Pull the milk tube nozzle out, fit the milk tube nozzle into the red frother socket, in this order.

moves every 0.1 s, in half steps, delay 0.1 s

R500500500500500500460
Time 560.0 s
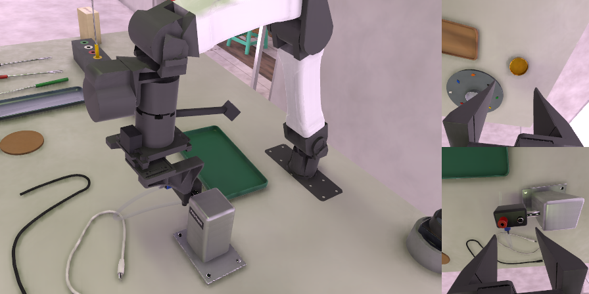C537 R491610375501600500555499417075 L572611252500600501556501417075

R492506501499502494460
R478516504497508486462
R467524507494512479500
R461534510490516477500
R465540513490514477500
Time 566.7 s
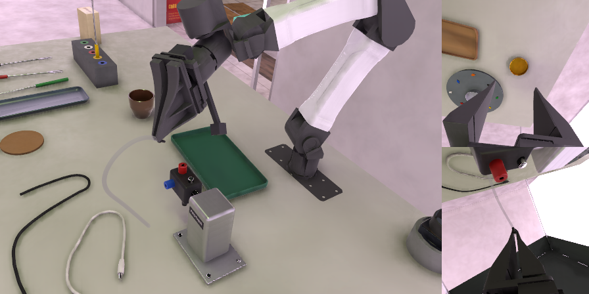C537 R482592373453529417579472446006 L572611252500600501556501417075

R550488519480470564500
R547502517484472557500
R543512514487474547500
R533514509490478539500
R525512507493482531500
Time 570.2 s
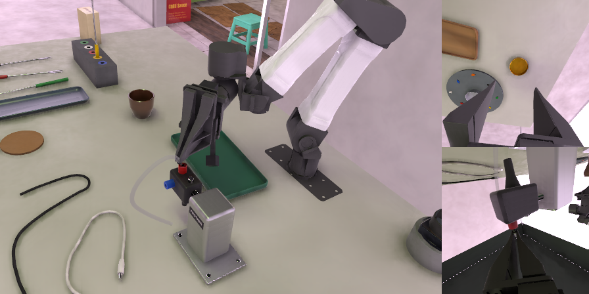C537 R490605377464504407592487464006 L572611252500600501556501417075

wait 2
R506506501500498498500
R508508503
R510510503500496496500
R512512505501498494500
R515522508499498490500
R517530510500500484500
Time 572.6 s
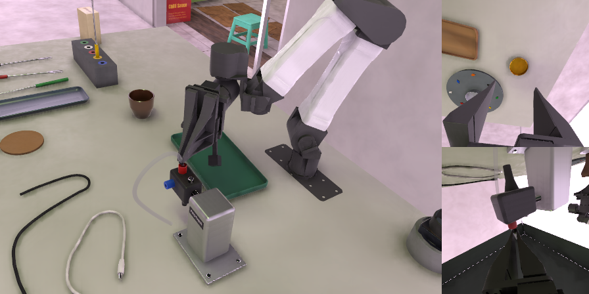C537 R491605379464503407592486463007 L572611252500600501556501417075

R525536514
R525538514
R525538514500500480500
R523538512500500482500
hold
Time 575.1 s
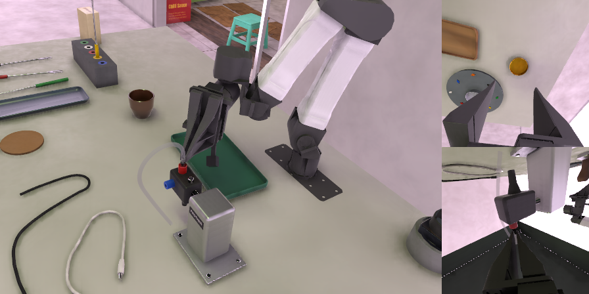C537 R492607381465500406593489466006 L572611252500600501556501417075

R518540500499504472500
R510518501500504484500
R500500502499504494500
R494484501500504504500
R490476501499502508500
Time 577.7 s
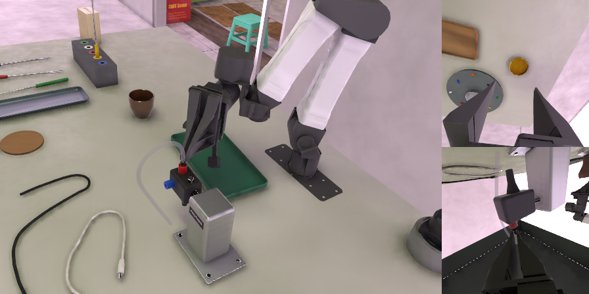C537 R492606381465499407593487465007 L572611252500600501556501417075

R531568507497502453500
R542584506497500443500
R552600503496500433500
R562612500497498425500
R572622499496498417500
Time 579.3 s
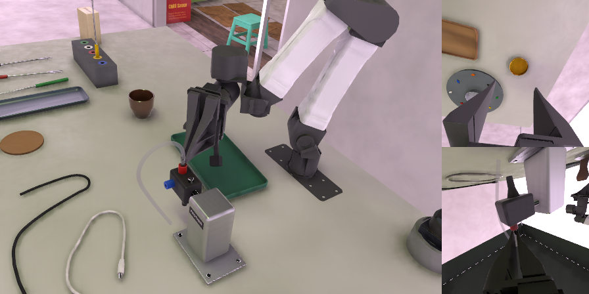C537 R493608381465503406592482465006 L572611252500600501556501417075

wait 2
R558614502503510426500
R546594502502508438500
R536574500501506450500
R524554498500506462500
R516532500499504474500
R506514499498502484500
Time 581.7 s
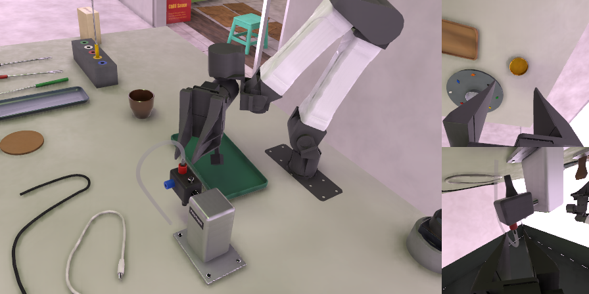C537 R493607381466505406592483466030 L572611252500600501556501417075

R518472546511526491500
R524458559513534489500
R532446561515536489500
R537440556515534491500
R538444546515528493500
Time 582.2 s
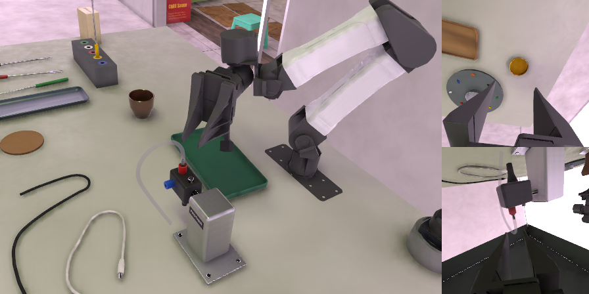C537 R495601387455507411588486454030 L572611252500600501556501417075

R535464534511522491500
R526486523
hold
hold
hold
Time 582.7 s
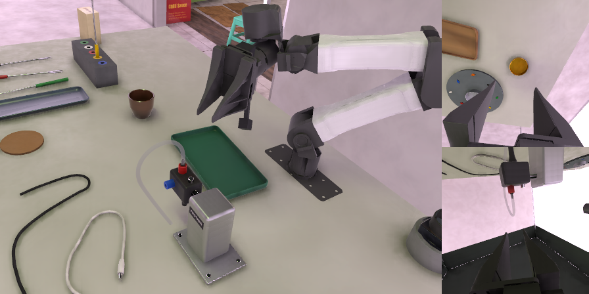C537 R500592393445512417582490444030 L572611252500600501556501417075

R499498506502504498500
hold
hold
hold
hold
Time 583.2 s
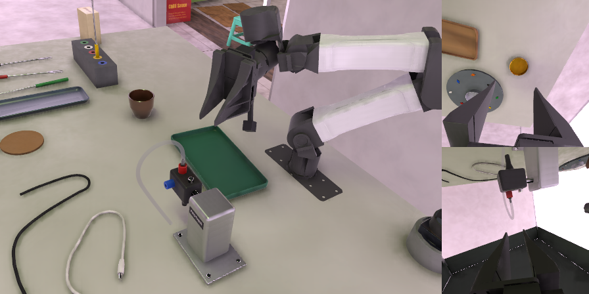C537 R501594393445514418581487443030 L572611252500600501556501417075

hold
hold
hold
hold
hold
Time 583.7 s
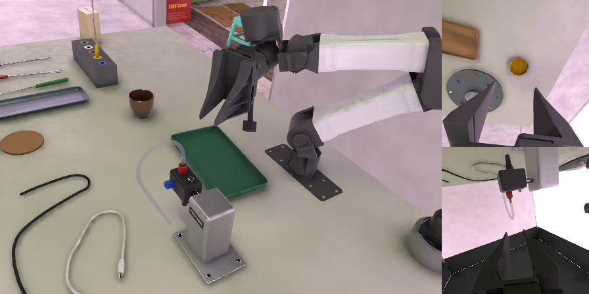C537 R501594393445514418581487443030 L572611252500600501556501417075

done
